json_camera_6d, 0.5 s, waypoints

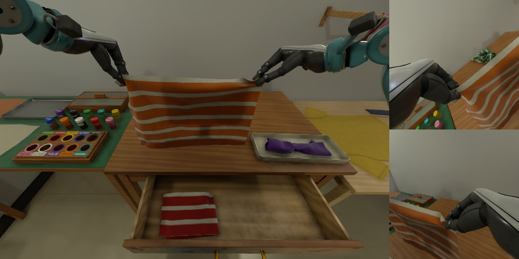R 176 -136 389, -74 51 44, -13 -75 64, 0, tips 15 39 126, 22 50 126, 6 51 125. L -193 -139 389, 22 60 77, -15 80 -58, 0, tips 11 -42 124, 21 -48 125, 4 -51 127. Base. Head 0 42. Camera 1309, 0 -74 -67
{"right": {"position": [0.176, -0.136, 0.389], "rotation": [-0.654, -0.422, -0.628, -0.134, -0.753, 0.645], "gripper": 0.000, "thumb": [0.015, 0.039, 0.126], "index": [0.022, 0.050, 0.126], "middle": [0.006, 0.051, 0.125]}, "left": {"position": [-0.193, -0.139, 0.389], "rotation": [0.965, -0.009, -0.263, -0.151, 0.799, -0.583], "gripper": 0.000, "thumb": [0.011, -0.042, 0.124], "index": [0.021, -0.048, 0.125], "middle": [0.004, -0.051, 0.127]}, "base": [0.000, 0.000, 0.000], "head": [0.001, 0.734]}

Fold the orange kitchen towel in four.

{"right": {"position": [0.167, -0.103, 0.358], "rotation": [-0.653, -0.435, -0.620, -0.133, -0.740, 0.659], "gripper": 0.000, "thumb": [0.019, 0.073, 0.109], "index": [0.018, 0.029, 0.115], "middle": [0.005, 0.040, 0.120]}, "left": {"position": [-0.200, -0.105, 0.359], "rotation": [0.958, -0.018, -0.287, -0.173, 0.759, -0.627], "gripper": 0.000, "thumb": [0.019, -0.071, 0.110], "index": [0.019, -0.029, 0.115], "middle": [0.005, -0.037, 0.120]}, "base": [0.000, 0.000, 0.000], "head": [0.001, 0.735]}
